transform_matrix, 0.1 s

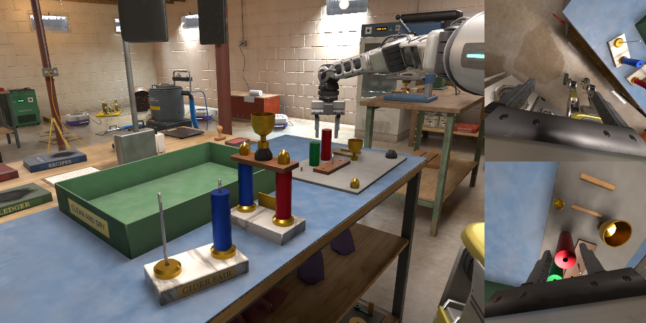R 269 -739 953, 0 0 -100, -100 0 0, 54. L 396 289 1262, 0 0 -100, 0 -100 0, 110. Base. Camera 316 516 1245, 19 -93 -30, -98 -19 -3
right matrix: 0.000 -1.000 0.002 0.269 -1.000 0.000 -0.001 -0.739 0.001 -0.002 -1.000 0.953; gripper: 0.054
left matrix: 1.000 0.000 0.002 0.396 0.000 -1.000 0.000 0.289 0.002 0.000 -1.000 1.262; gripper: 0.110
base: 0.000 0.000 0.000

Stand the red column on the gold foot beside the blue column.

right matrix: 0.000 -1.000 0.004 0.269 -1.000 0.000 -0.001 -0.739 0.001 -0.004 -1.000 0.950
left matrix: 1.000 0.000 0.002 0.395 0.000 -1.000 0.000 0.289 0.002 0.000 -1.000 1.262
